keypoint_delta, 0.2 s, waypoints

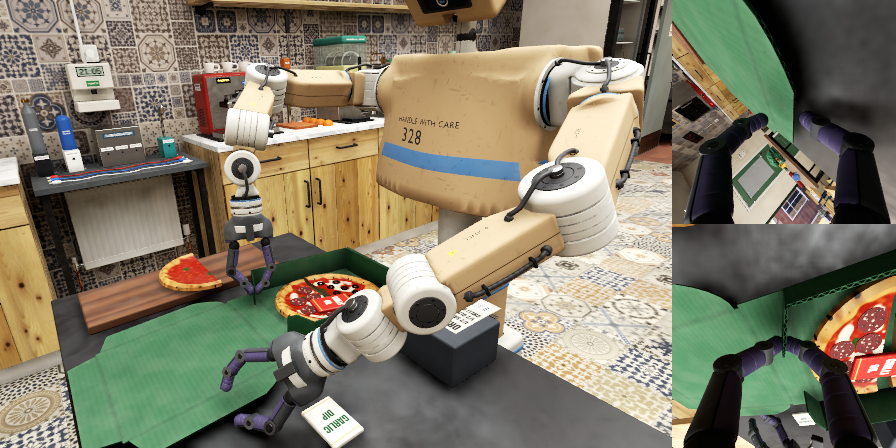R -180 405 750, 1 98 -17, 96 3 27, 0, tips 0 -7 145, 0 6 146. L -159 435 476, -80 58 13, 42 71 -57, 33, tips 0 25 146, 0 -25 146. Base. Camera 465, -2 35 94, 100 4 0

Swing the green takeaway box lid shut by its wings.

R499500501502499498502499498t500522487i500467478 L494501509503503497499497502t500502500i500500500 B500500500
